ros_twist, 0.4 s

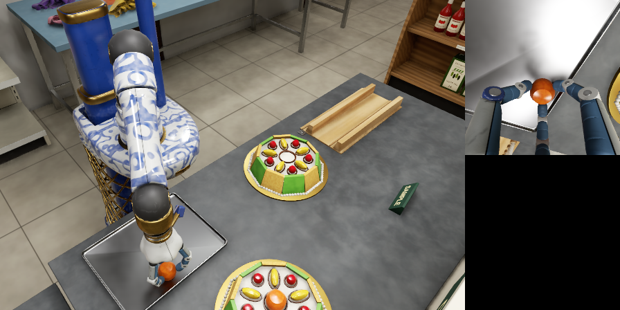R 515 -219 882, -1 0 -100, 100 -7 -1, 41, tips 0 -28 147, 24 14 147, -25 15 147. Base. Camera 940 -403 1675, -53 49 -69, 68 74 1

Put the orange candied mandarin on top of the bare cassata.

twist: {linear: {x: -0.001, y: 0.012, z: 0.064}, angular: {x: 0.00, y: 0.00, z: 0.00}}
gripper: {position: 0.024}
thumb: {thumb_x: 0.000, thumb_y: 0.011, thumb_z: -0.004}
index: {index_x: -0.011, index_y: -0.005, index_z: -0.005}
middle: {middle_x: 0.008, middle_y: -0.005, middle_z: -0.005}
cmd_vel: {linear: {x: 0.000, y: 0.000}, angular: {z: 0.000}}
